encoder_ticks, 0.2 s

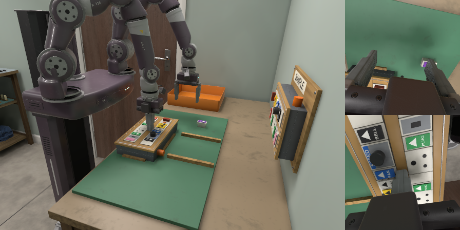R joints -38 19 36 112 -2 13 130, 295 -7 75, 0 0 -100, -100 1 0, 0. L joints 10 10 38 105 0 27 80, 377 246 127, 0 0 -100, 100 0 0, 94. Torso joints 718. Base. Camera 630 -747 481, -28 87 -40, 95 32 3
1615,2264,2454,3326,2031,2196,3529,0,2163,2160,2482,3248,2045,2350,2960,94,718,0,0,2048

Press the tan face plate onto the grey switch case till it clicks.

1616,2255,2447,3330,2037,2210,3522,0,2163,2159,2481,3248,2045,2351,2960,94,718,0,0,2048
